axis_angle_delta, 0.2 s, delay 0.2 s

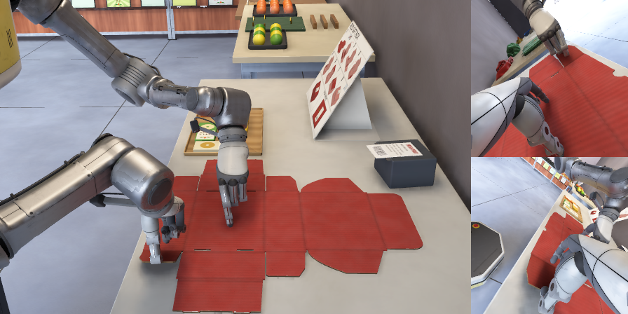R 454 -170 32, -1 -3 -100, 9 100 -3, 34, tips 14 14 124, 17 81 123, 7 47 81, -11 43 71. L 571 10 17, 1 -2 -100, -9 100 -2, 62, tips 10 5 134, 16 -100 137, 7 -47 71, -11 -44 63. Base. Camera 653 -1010 627, -6 90 -43, 100 5 -3

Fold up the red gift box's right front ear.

right position: 0.1 4.1 3.4; rotation: -0.98 0.16 0.14 3.5; gripper: 1.9; thumb: 0.3 1.5 -0.4; index: -0.1 -0.1 0.1; middle: 0.0 0.0 0.0; ring: 0.0 0.0 0.0
left position: -0.1 0.2 -1.6; rotation: -0.07 0.95 -0.30 0.6; gripper: 4.7; thumb: 0.0 -1.2 0.2; index: 0.1 0.7 0.1; middle: 0.0 -0.1 -0.3; ring: 0.0 -0.1 -0.2
